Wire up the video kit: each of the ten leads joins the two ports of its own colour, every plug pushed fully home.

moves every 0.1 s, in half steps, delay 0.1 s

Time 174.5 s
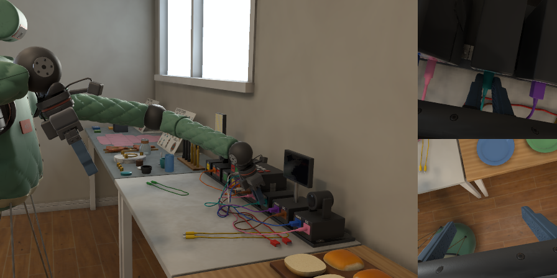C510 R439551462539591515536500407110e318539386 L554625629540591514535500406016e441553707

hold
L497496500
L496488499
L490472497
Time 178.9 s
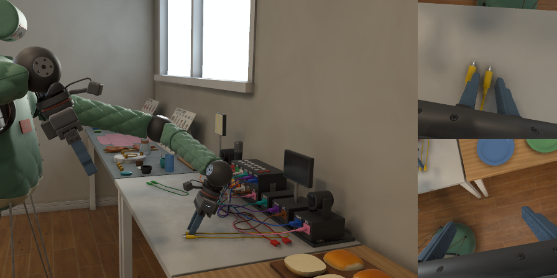C510 R439551462539591515536500407110e318539386 L488634576458591493485501599027e448563687

hold
L499496502500500500473
hold
hold
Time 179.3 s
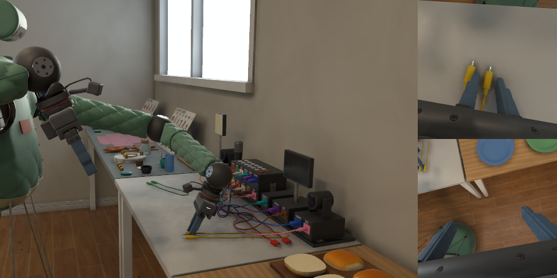C510 R439551462539591515536500407110e318539386 L488635576458591493485500599027e448563687

hold
hold
hold
L481492499
L461486496
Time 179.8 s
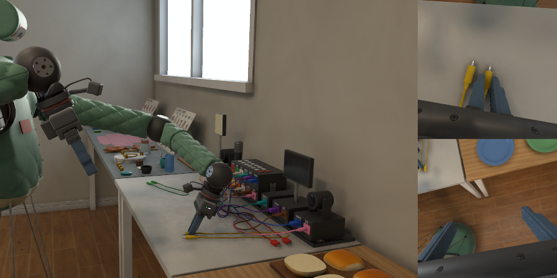C510 R439551462539591515536500407110e318539386 L488635576458591493485500599010e448563687

L440476494
L432466498500496500500
L436462530500474500500e473492562
L448462569500448500500e449488604
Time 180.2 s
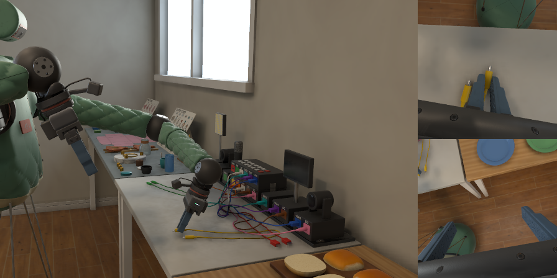C510 R439551462539591515536500407110e318539386 L477631574459591493484500599010e447562692

L455464596499432502500e426492629
L461468605499426502500e411494633
L469472608499428502500e404490626
L473476609499432502500e400482618
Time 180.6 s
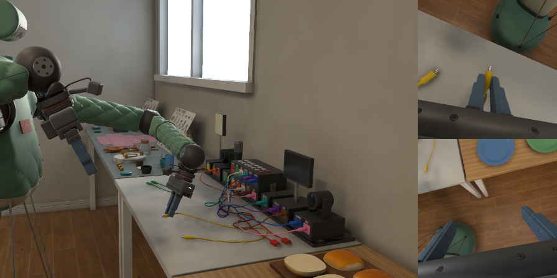C510 R439551463540591515536500407110e318539386 L468624592466591476443501582010e432559718

L478480612499434502500
L484480614500438500500
L488482615500442500500
L490482616500442500500e387478581
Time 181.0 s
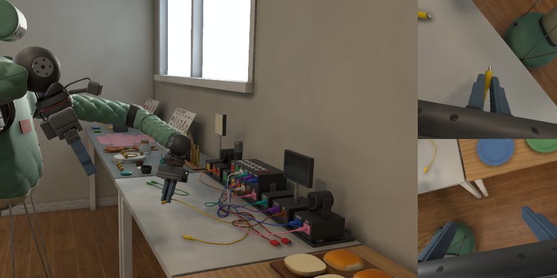C510 R439551462540591515536500407110e318539386 L464619615481591462411501546010e409556743

L490484613500444500500e390474571
L491484615500444500500e392470560
L492484617502444501500
L494484614500444500500
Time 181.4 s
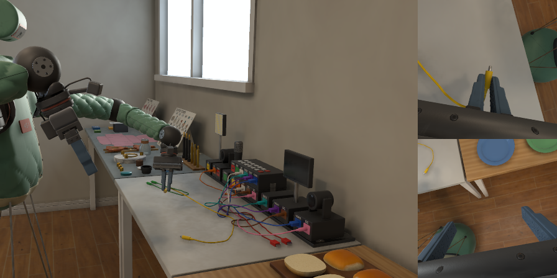C510 R439551462539591515536500407110e318539386 L462616639498590457400501505010e383550759

L497486616500442500500
L502488617500444500500
L504490614500444500500
L507492613500444500500
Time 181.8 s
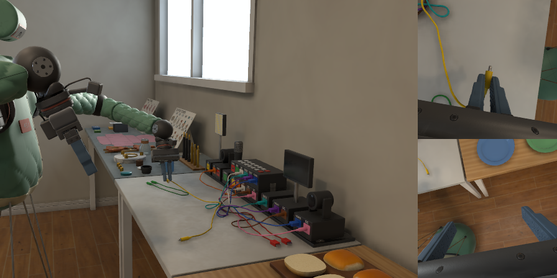C510 R439551462540591515536500407110e318539386 L462614664516591461407500464010e360545768

L511492614500444500500e429474516
L514494617500442500500
L517492616500442500500
L518494614502444501500
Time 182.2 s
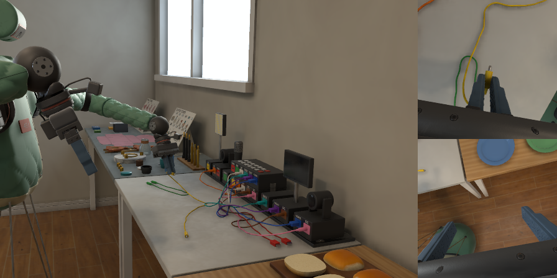C510 R439551462539591515536500407110e318539386 L464612688530590470429500429010e343540772

L518496614502444501500
L518496614500444500500
L518494614500444500500
L520494613500444500500
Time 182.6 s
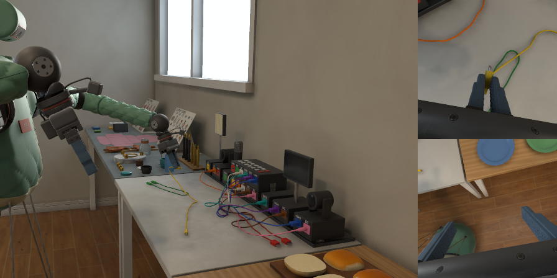C510 R439551462539591515536500407110e318539386 L468612713539591484465499406010e334538773

L521496614501444498500
L522498612503448500500
L526504610502452501500e517496500
L533508608500456500500
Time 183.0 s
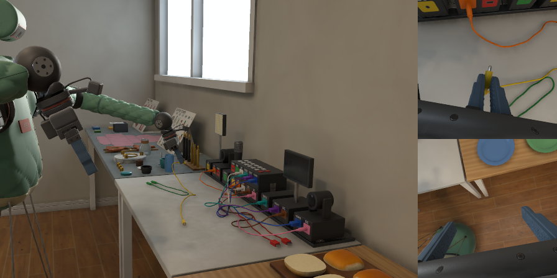C510 R439551463539591515536500407110e318539386 L473612737542591501504499400010e332538773

L541514604501464498500
L546526597502472501500
L547540576502482501500
L542550548501490498500
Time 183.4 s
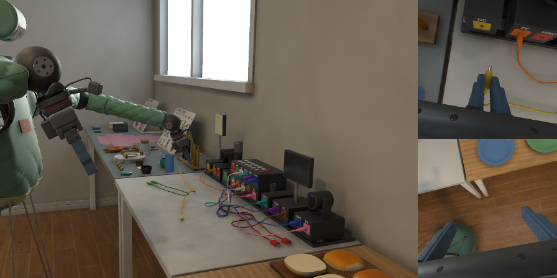C510 R439551463539591515536500407110e318539386 L482616759540591512531499405010e338539773

L536544526
L528530513
L515514503
hold
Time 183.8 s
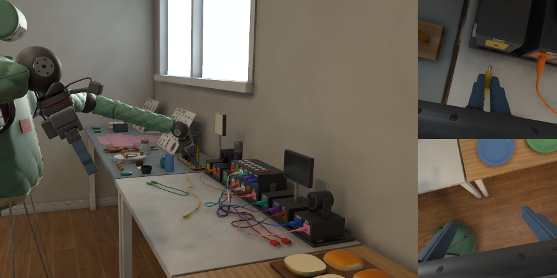C510 R439551463539591515536500407110e318539386 L490625767540591514535499406010e346543771

hold
hold
hold
hold
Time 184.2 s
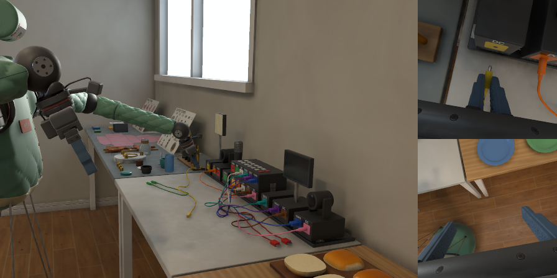C510 R439551463539591515536500407110e318539386 L490626767540591514535499406010e347543771

L500496497
L501496496
L500496497500498500500
hold
L498496499500500500500
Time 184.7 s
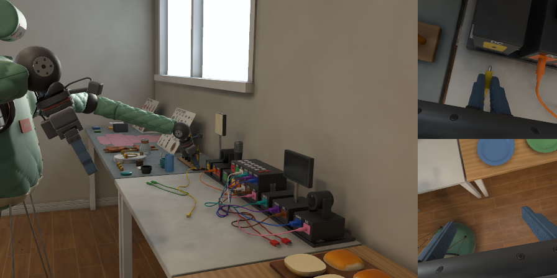C510 R439551463539591515536500407110e318539386 L491626767539591514536499407010e347543771

hold
L506496502
L520494507
L529492511500500503500
L531494512
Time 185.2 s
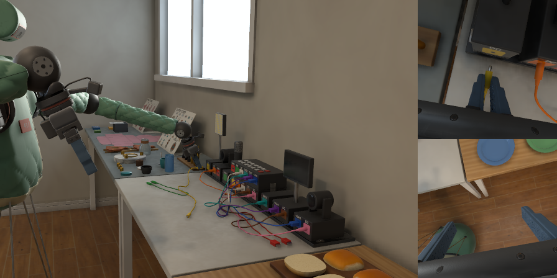C510 R439551463539591515536500407110e318539386 L494625768539591514535499406010e349544771

L527494510
L520494507
L516494505e524500495
L517496507e524498495
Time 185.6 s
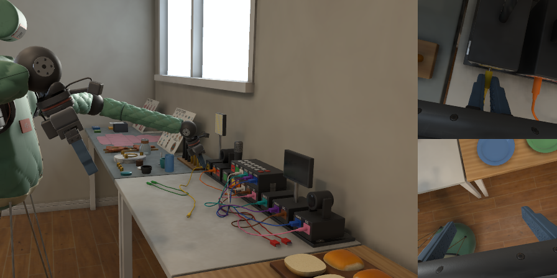C510 R439551463539591515536500407110e318539386 L499625770538592514535500406010e355545770

L517496507
hold
hold
hold
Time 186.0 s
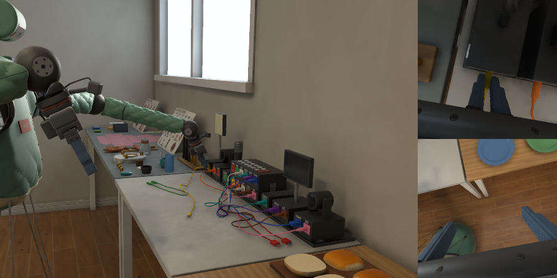C510 R439551462539591515536500407110e318539386 L500625770537592514535500406010e357544769

hold
L512496504
L514496505
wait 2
L508496503
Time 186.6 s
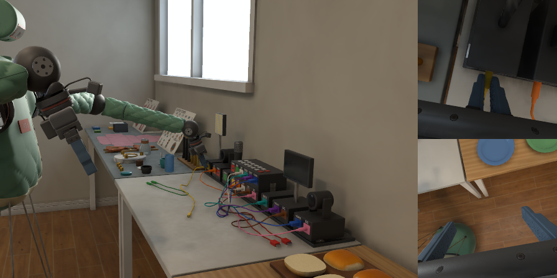C510 R439551462539591515536500407110e319539386 L500625770536592514535500407010e358545769

L503496500
L498496499
L497496498
hold
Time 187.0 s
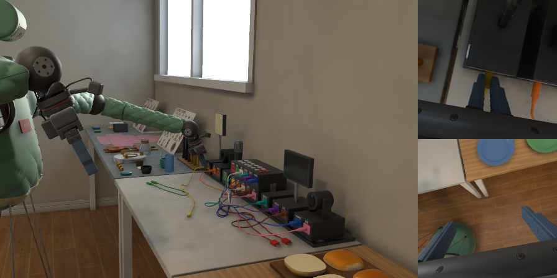C510 R439551463539591515536500407110e318539386 L500625770538592514536500407010e357544769

hold
L498496496500502497516
hold
hold
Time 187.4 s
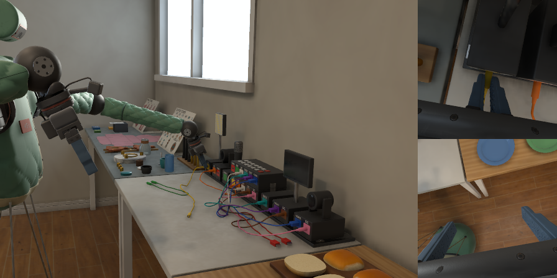C510 R439551463539591515536500407110e318539386 L500625770539591514535500406011e356544769

L498496499500500500500
L496486499
L490470497
L480446493
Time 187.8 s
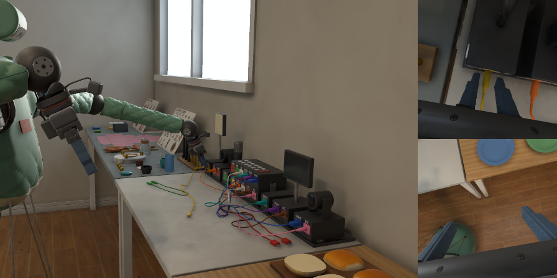C510 R439551463539591515536500407110e318539386 L500623770539591514535500406026e356544769

L472426487
L472422467500508500500
L477434436500524500500
L485458405500536500500
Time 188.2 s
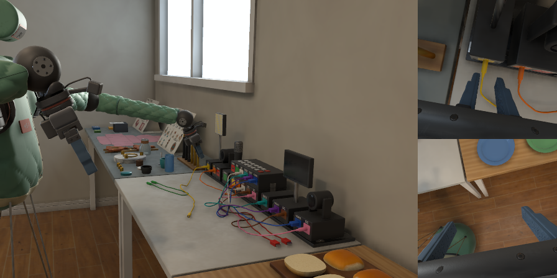C510 R439551463540591515536500407110e318539386 L495610765540591513531500405026e349540771

L489476389500544500500e503494500
L492488381500548500500e514498498
L493490379500550500500e520498497
L492492381499550502500
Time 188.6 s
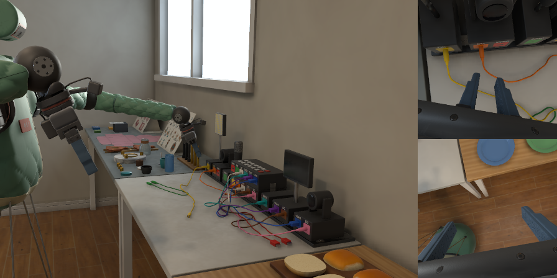C510 R439551463539591515536500407110e318538386 L493605745542591502503500400026e348539771

L494488382498550499500
L493494379498550499500
L492496381500548500500
L492498378500550500500e550504489
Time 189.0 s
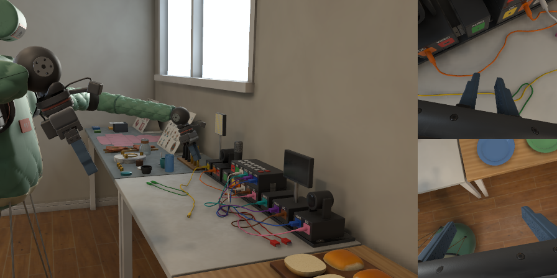C510 R439551463539591515536500407110e318539386 L492604720540591487467500405026e352540771

L492500378498550499500
L494500382497550500500
L492504378499550502500
L491508383500548500500
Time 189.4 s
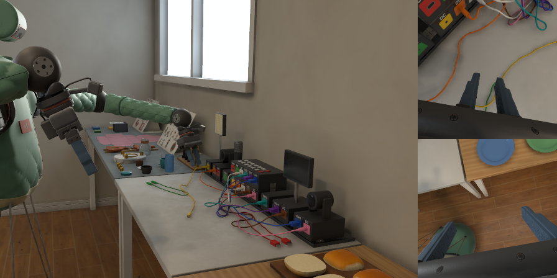C510 R439551462539591515536500407110e318539386 L490605691531591471432500427026e362542768

L491510383498548499500e574514472
L492512381498550499500
L492512381500550500500
L491518383500548500500
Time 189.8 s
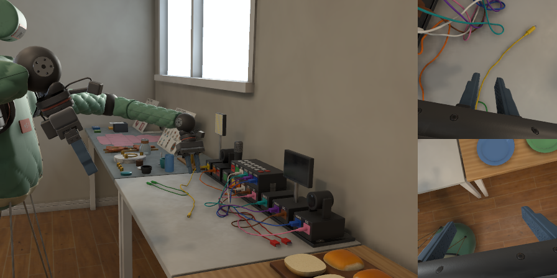C510 R439551462539591515536500407110e318539386 L489607669521591463413500451026e376545763

L493516384498548499500e588522453
L492518385498548499500
L490518387500548500500
L490522387499546502500
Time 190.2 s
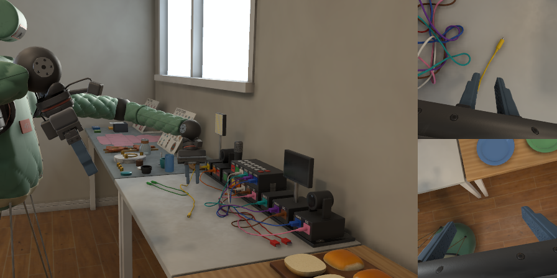C510 R439551462539591515536500407110e318539386 L487612640505591458401500490026e394550754

L493530401500542500500e579528439
L492540425498532499500e563522447
L496540468e532520469
L496532495500502500500e509522487
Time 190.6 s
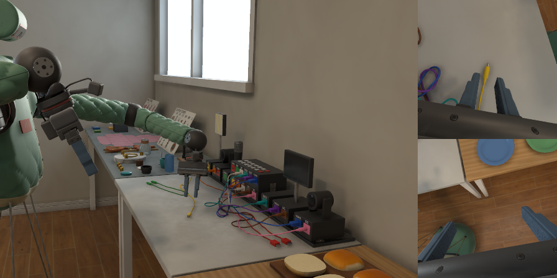C510 R439551462539591515536500407110e318539386 L486619622493591458401500516026e409555742

L496514502500500500500
hold
hold
L499498502
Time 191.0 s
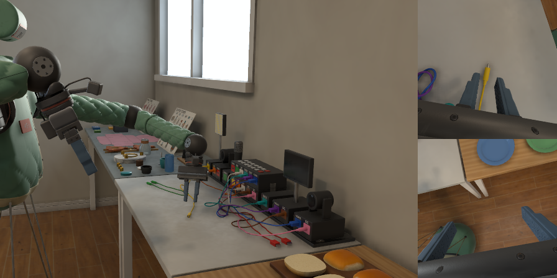C510 R439551462539591515536500407110e318539386 L486622621493591458401500517026e410557741

hold
hold
L496498505
L496498505
hold
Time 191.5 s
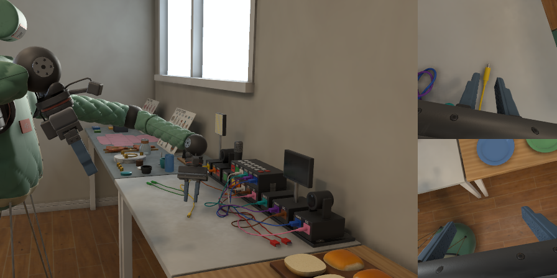C510 R439551462539591515536500407110e318539386 L486623622493591458401500517026e410557741

hold
L496512495
L495528489
L495542489498498499500
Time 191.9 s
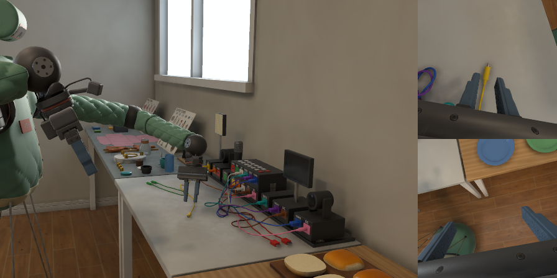C510 R439551462539591515536500407110e318539386 L486624622493591458401500517026e410558741

L497544490
L496540495
L498528499
Le507502493
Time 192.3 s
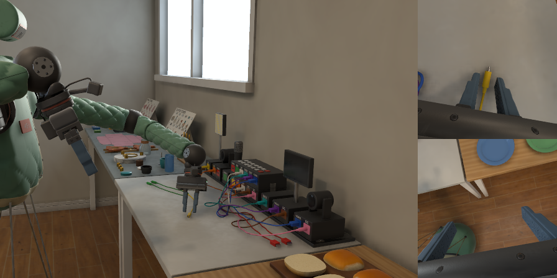C510 R439551462539591515536500407110e318539386 L485632619493590458401500516026e410563739

L497502500
hold
L497498500
L499496502500500500474
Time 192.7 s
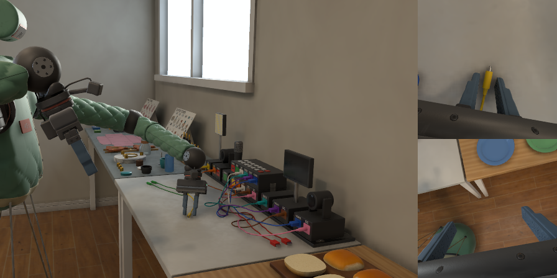C510 R439551462539591515536500407110e318539386 L485635619494590458401500516026e410563739

hold
hold
L497498500
hold
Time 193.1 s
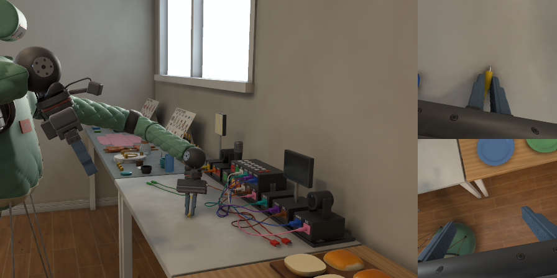C510 R439551462539591515536500407110e318539386 L486635619493590458401500516010e411563739

hold
hold
hold
L498498499
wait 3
L497480500
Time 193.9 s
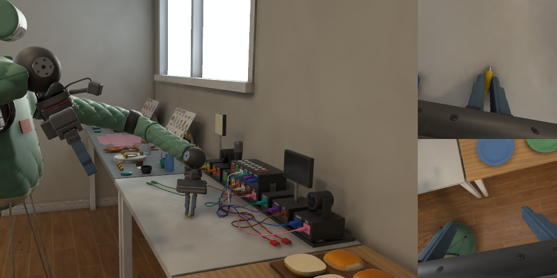C510 R439551462539591515536500407110e318539386 L486635619493590458401500516010e411563739

L496462505500498500500
L494446528500484500500
L490442555500466500500
L485448585498446499500
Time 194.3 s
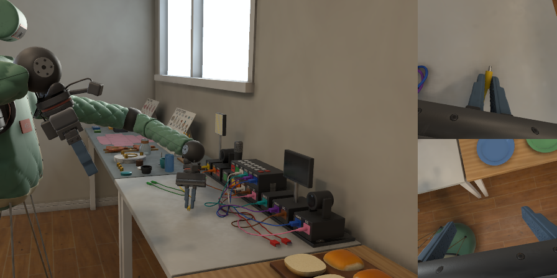C510 R439551462539591515536500407110e318539386 L485627623497591458400500508010e409560741

L482466603498432499500e406472568
L485476613497424500500e402472565
L491476612499422502500e409474555
L499480608500420500500e421480541
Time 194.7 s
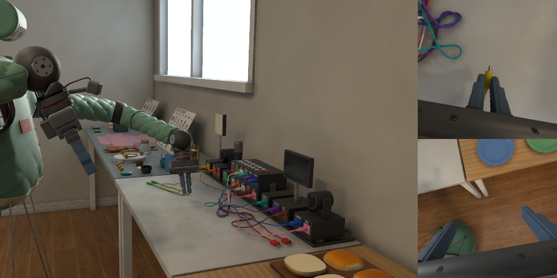C510 R439551462540591515536500407110e318539386 L482621641515590459406500466010e390554755

L509482600500418500500e435484532
L518484592500418500500
L524488586500418500500
L532490582500418500500
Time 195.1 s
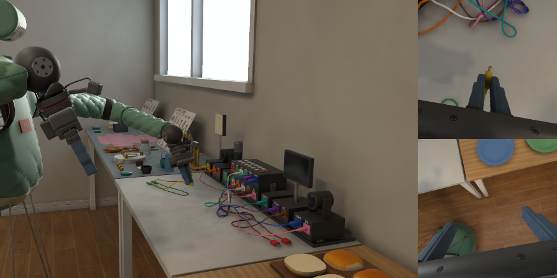C510 R439551462539591515536500407110e318539386 L485617664537590477447500415010e375550763

L541492579500416500500
L557492575500420500500e531506488
L570494573501424498500e550506479
L584500561501440498500e563512471
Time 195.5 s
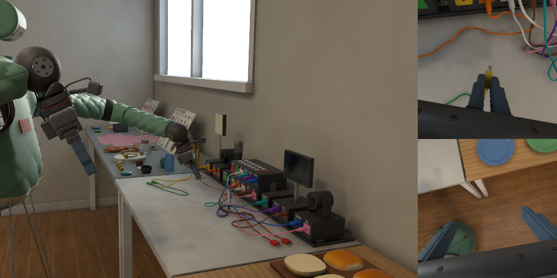C510 R439551462539591515536500407110e318539386 L493616679543590498498499400010e375551762

L592510547500456500500e569518466
L583526535500472500500e566522464
L567540526501484498500e552522469
L546542518
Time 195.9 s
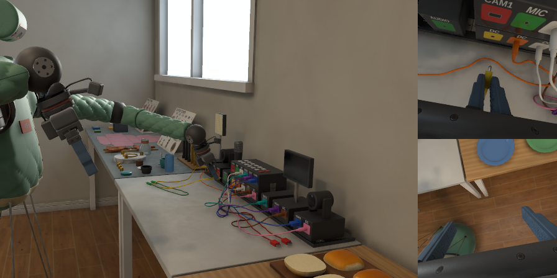C510 R439551462539591515536500407110e318539386 L513619691541590514533500406010e387554757

L529530511
L514516505
hold
L499498502
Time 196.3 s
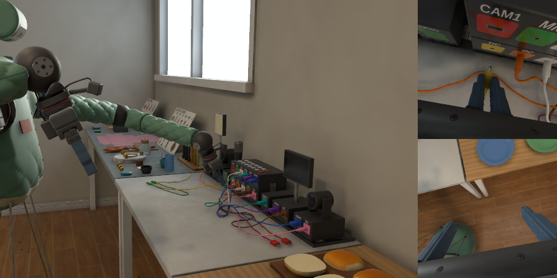C510 R439551462539591515536500407110e318539386 L519625693542590515534500406010e392557753

hold
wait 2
L511496508499498502500
L524496515
L530496517
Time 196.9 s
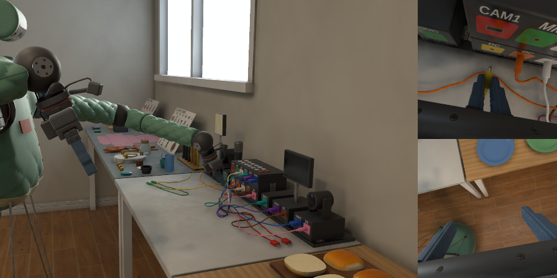C510 R439551462539591515536500407110e318539386 L520625693541590515535500406010e393557753

L528498516
L522496511
L517496510
L517496510
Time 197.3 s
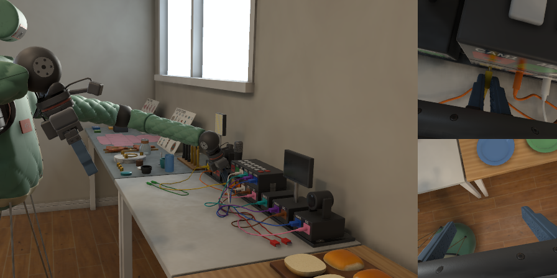C510 R439551462539591515536500407110e318539386 L526625696540590515535500406010e396557751

L519498511
L517498510
L511498508501498496500
L510498507
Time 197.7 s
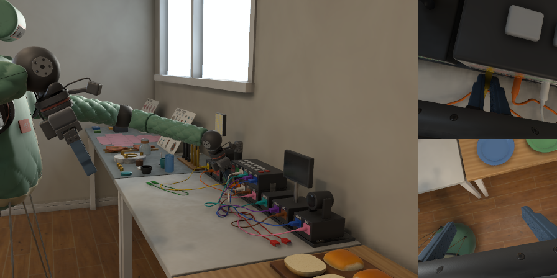C510 R439551462540591515536500407110e318539386 L528625697539591514535500406010e397558750

hold
hold
L511498508
L513498509
hold
